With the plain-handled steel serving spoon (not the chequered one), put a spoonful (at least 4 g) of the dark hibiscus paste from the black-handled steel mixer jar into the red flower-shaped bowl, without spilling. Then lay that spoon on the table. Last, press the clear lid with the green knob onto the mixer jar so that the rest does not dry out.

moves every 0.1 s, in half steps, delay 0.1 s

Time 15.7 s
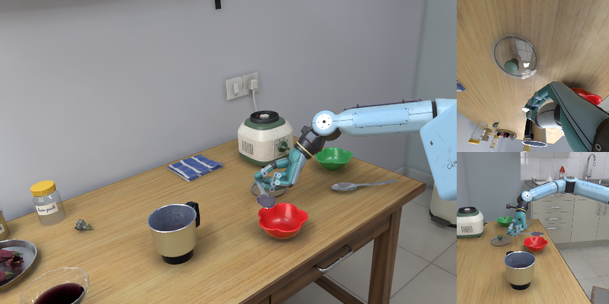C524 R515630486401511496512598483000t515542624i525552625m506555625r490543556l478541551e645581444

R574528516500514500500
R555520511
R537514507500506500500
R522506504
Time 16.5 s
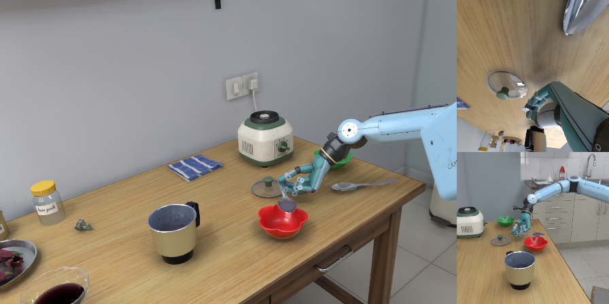C524 R530636490401511505510598483000t515542624i525552625m506555625r490543556l478541551e657582441

hold
hold
hold
R496498498
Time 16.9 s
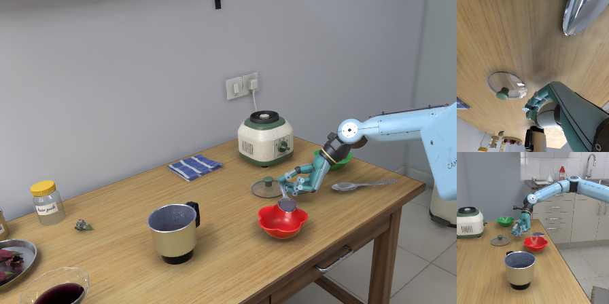C524 R530636490401511505510598483000t515542624i525552625m506555625r490543556l478541551e657582441

hold
hold
R497498496
hold
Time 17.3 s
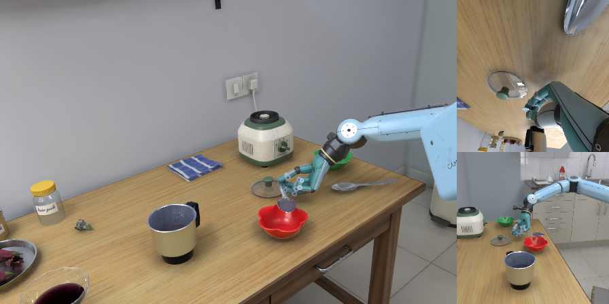C524 R530636490401511505510598483000t515542624i525552625m506555625r490543556l478541551e657582441

R499498497
hold
hold
R501496498501500494500
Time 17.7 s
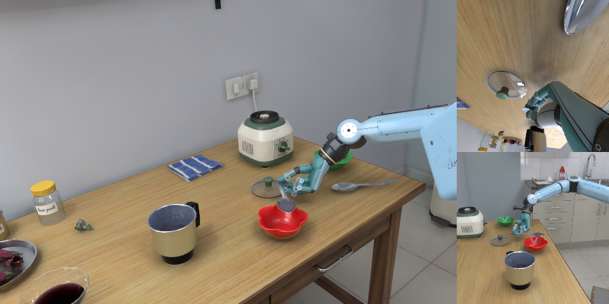C524 R530636490401511505510598483000t515542624i525552625m506555625r490543556l478541551e657582441

R501494498502500487500
R503492499502500477500e470444497
R503490499504500469500e455428496
R503486499506500461500e444412491
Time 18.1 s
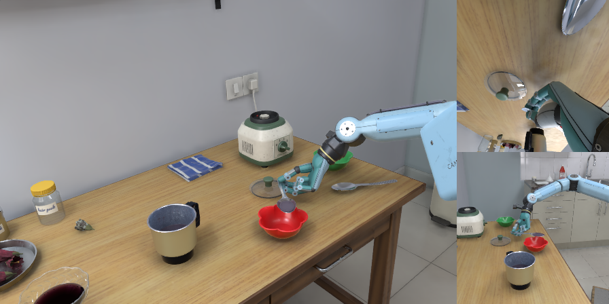C524 R530636490401516505515597483000t515542624i525552625m506555625r490543556l478541551e655578441

R504486500506502456500e434410490
R502484501506502456500
R504484502507502454500
R500484500507500454500
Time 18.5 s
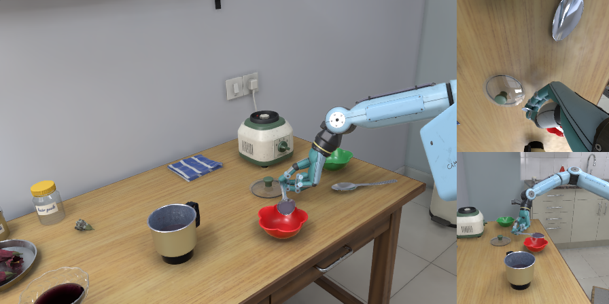C524 R531635490407536506535592486000t515542624i525552625m506555625r490543556l478541551e646565440

R498482499507500454500
R496482500506500452500e410446485
R494480499506500452500
R490480497507500450500
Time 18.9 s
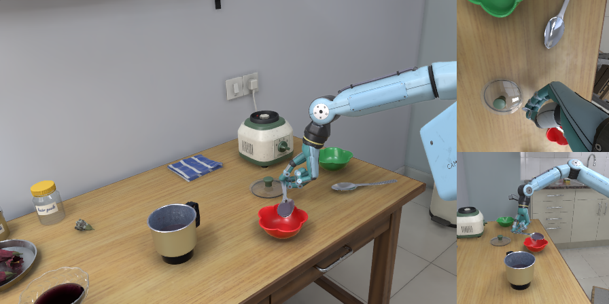C524 R531634491418557507556582489000t515542624i525552625m506555625r490543556l478541551e633554437

R487478498507500450500
R484478497508500448500
R484478497508500448500e388488483
R482480496508500448500e388498483
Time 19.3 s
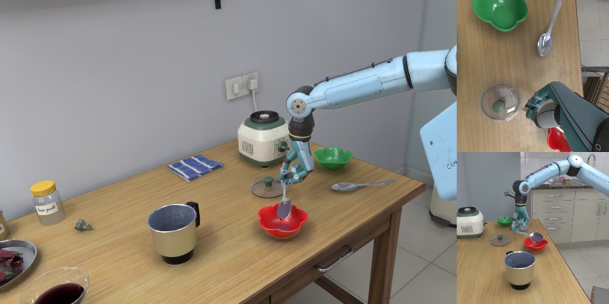C524 R530632491436576509576564491000t515542624i525552625m506555625r490543556l478541551e618549435

R484480497508500448500e390508484
R482480496508500448500e389514481
R485482495509500451500e397520483
R485484495507502459500e412522484
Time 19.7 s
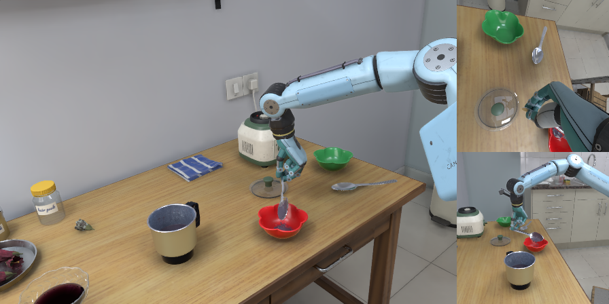C524 R529630491459591512591542493000t515542624i525552625m506554625r490543556l478541551e601549432

R489488495506502470500e433518487
hold
hold
hold
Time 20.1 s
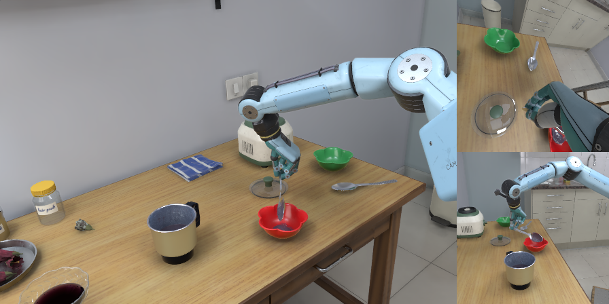C524 R527628490477596515597524494000t515542624i525552625m506554625r490543556l478541551e589551430

hold
hold
hold
hold
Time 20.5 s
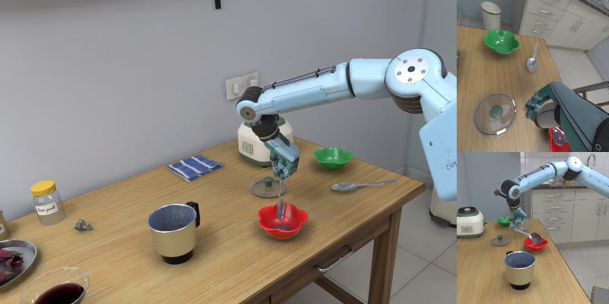C524 R527628490478596516597523494000t515542624i525552625m506554625r490543556l478541551e588551430

R504498500
hold
hold
hold
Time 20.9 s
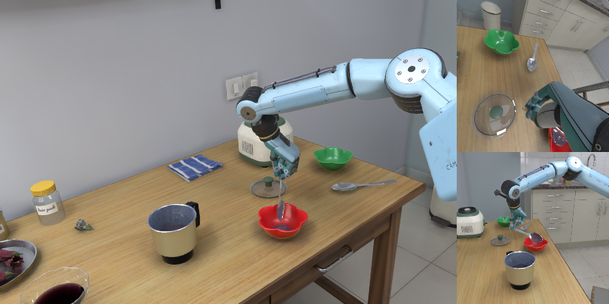C524 R528628490478596516597523494000t515542624i525552625m506554625r490543556l478541551e589551430

hold
hold
hold
hold
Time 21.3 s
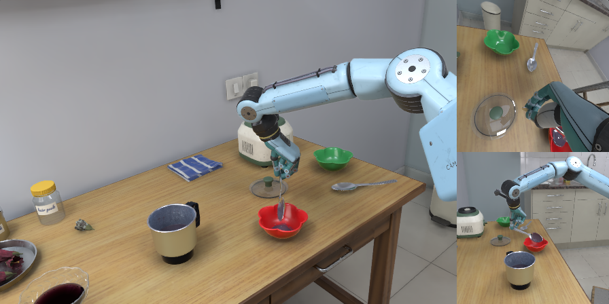C524 R528628490478596516597523494000t515542624i525552625m506554625r490543556l478541551e589551430

hold
hold
hold
hold
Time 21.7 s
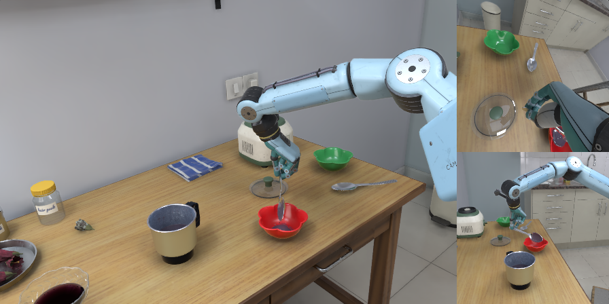C524 R528628490478596516597523494000t515542624i525552625m506554625r490543556l478541551e589551430

hold
Rt509537478i494483491m498477484
hold
hold
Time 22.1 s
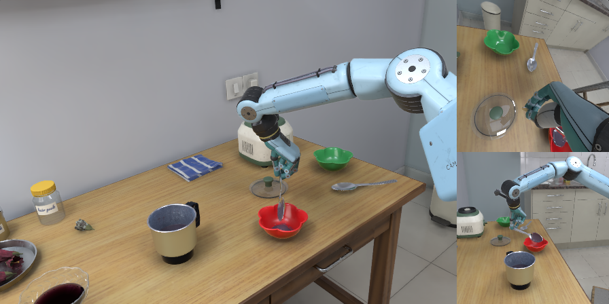C524 R528628490478596516597523494000t516542624i525552625m506554625r490543556l478541551e589551430

hold
hold
hold
hold
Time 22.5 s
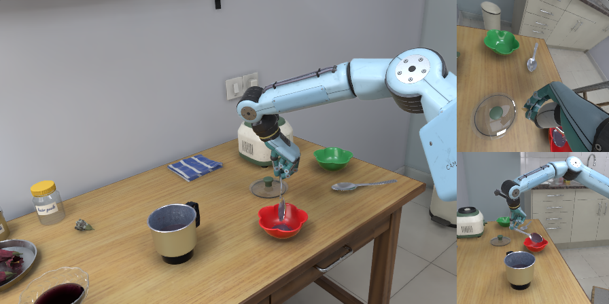C524 R528628490478596516597523494000t516542624i527552624m507554625r490543556l478541551e589551430

hold
hold
hold
Ri492483491m498478485
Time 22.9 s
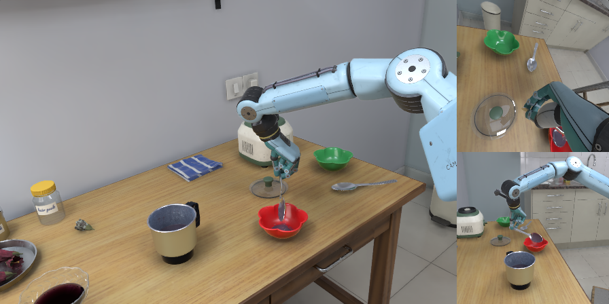C524 R528628490478596516597523494000t516542624i527552624m507554625r490543556l478541551e589551430

hold
hold
hold
hold
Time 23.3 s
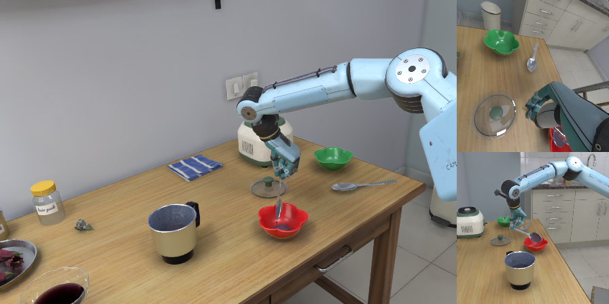C524 R528628490478596516597523494000t516542624i525553625m506553625r490543556l478541551e589551430

hold
hold
hold
hold
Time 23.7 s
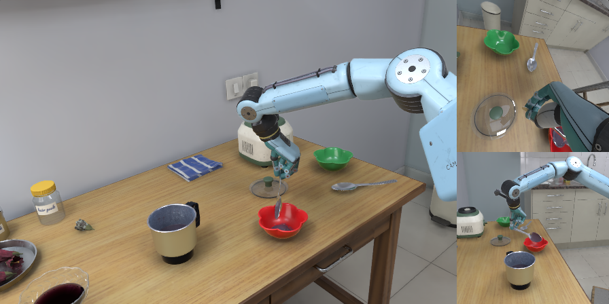C524 R528628490478596516597523494000t516542624i525553625m506553625r490543556l478541551e589551430

hold
hold
hold
hold
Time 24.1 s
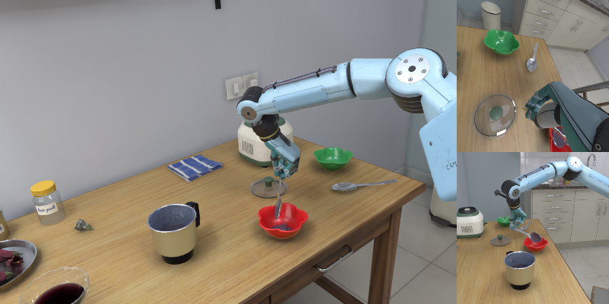C524 R528628490478596516597523494000t516542624i525553625m506553625r490543556l478541551e589551430

hold
hold
hold
hold
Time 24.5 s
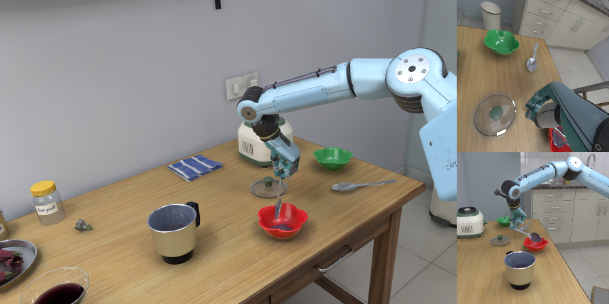C524 R528628490478596516597523494000t516542624i525553625m506553625r490543556l478541551e589551430

hold
hold
hold
hold
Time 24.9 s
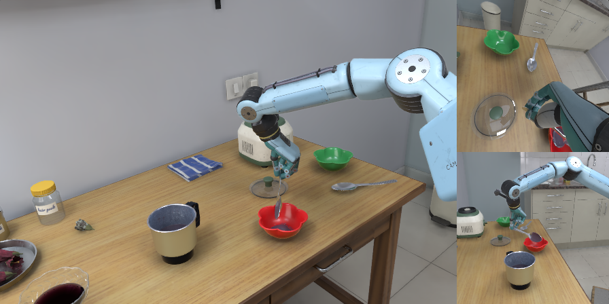C524 R528628490478596516597523494000t516542624i525553625m506553625r490543556l478541551e589551430

hold
hold
R501492498500498504500
R503488499499496511500
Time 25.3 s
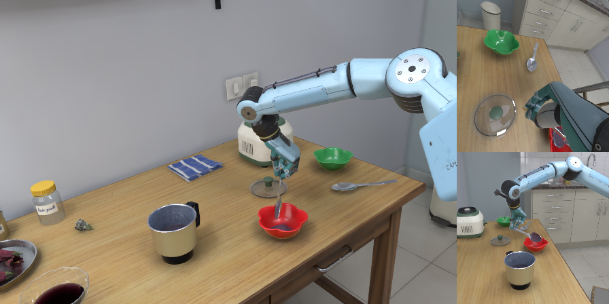C524 R528628490478596516597523494000t516542624i525553625m506553625r490543556l478541551e589551430

R504480500498494523500
R505474498499490535500
R503470499498488541500
R493470496499488544500t507538478m498479486
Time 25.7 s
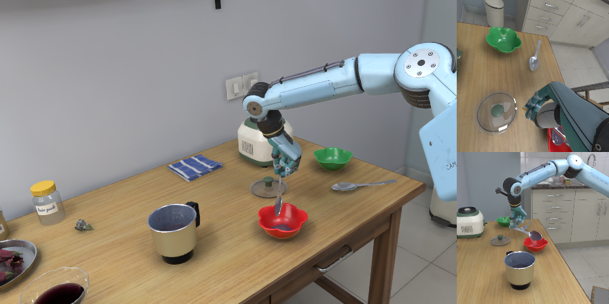C524 R528627490469594515595532496000t516542624i525553625m506553625r490543556l478541551e594548430

R460486491494492535500e535500510
R426504488492496521500e478532514
R394524484488498505500e418564513
R381538484487502494500e375586506
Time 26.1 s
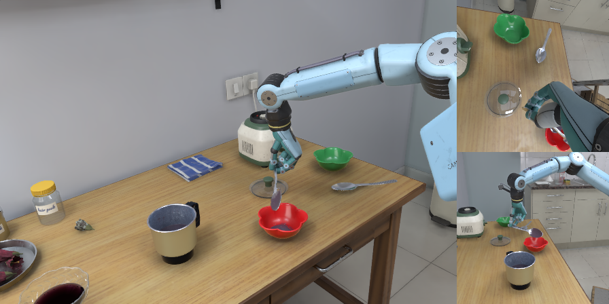C524 R523624490451586511587549500000t516542624i525552625m507554625r490543556l478541551e602546431

R377546482486502487500e350602493
R385554484487504485500e349610482
R409566486
R436576489495502493500
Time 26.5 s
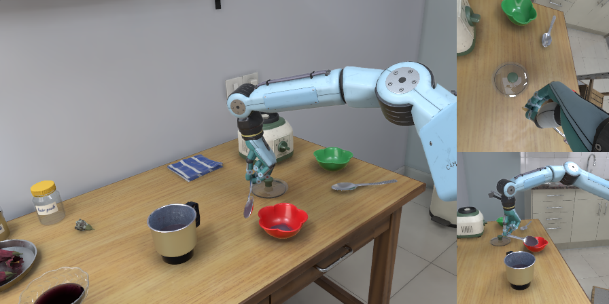C524 R505630488455589505589545496000t516542624i525552625m507554625r490543556l478541551e582560432

R465578494
R484572497
R495556497
R499538497
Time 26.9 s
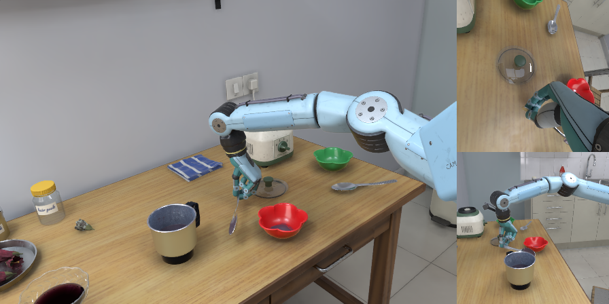C524 R497642487458591503590542494000t516542624i525553625m507554625r490543556l478541551e570572430

R499520497
R501508498
hold
hold
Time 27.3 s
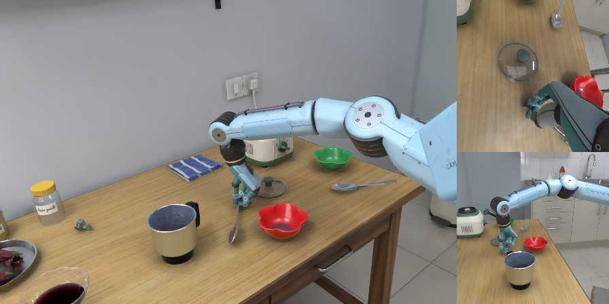C524 R496647486458591503590542494000t516542624i525553625m507554625r490543556l478541551e570574430

hold
hold
hold
R501494498t505528486i496487494m498485491
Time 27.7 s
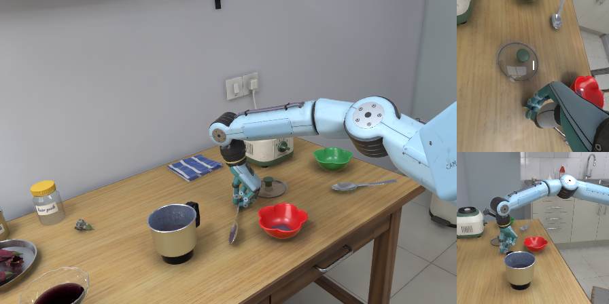C524 R496648486458591503590542494000t516542624i525553625m507554625r490543556l478541551e570574430

R501492498t501509497i499496499m499495498
Rt500499500i500501500m500501500
R501490498
R501490498t500500499i500501499
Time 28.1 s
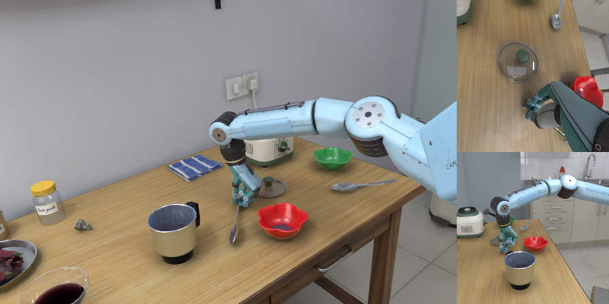C524 R496647486458591503590542494000t515540625i525553625m507555625r490543556l478541551e570574430

R501488498t500500499m500500499
R503482499t500498499i500503500m500503499
R505470498501500498500t500492500i499508501m500507500r500499502l500499502
R509450500507496495500t500488500i499511501m500511500r500498506l501498505e503474495
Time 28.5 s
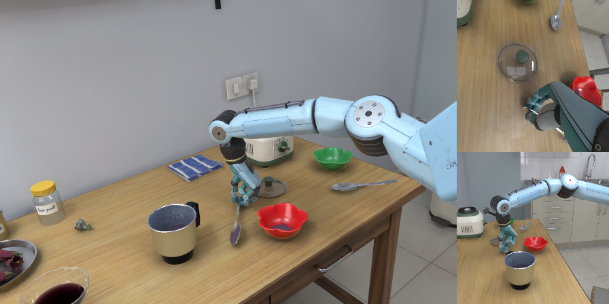C524 R496646486458591503590542494002t515538624i525555624m507557625r490543556l478541551e570573430

R512432503515492487500t500488501i499512501m499513500r500499504l500499504e500464487
R511428505522488482500t500490500i499511500m499511500r500498504
R510430507527486477500i500506500m500505500r500499505l500500502
R507446508526486479500t500497500i500502500
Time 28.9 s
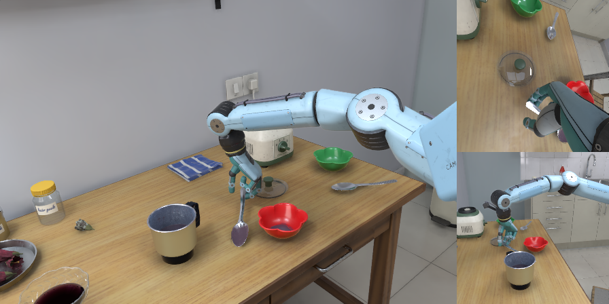C524 R498638487462592507592538499030t515525624i524569626m506571625r490541561l478540555e570568429

R506460505521488484500r500501503
Rl501500502
R502486501507496495500r500500501
hold
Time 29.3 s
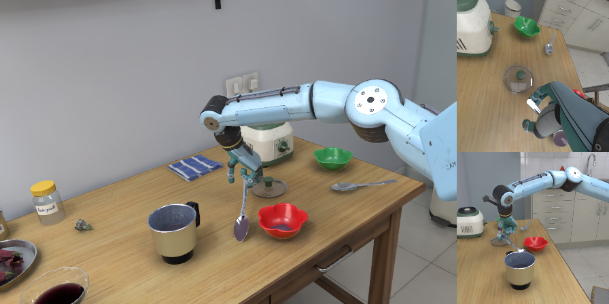C524 R499631489470594516595529509035t515522624i524571626m507573625r490540565l478540557e568563425

Rl500500501
hold
Rl500499501
hold
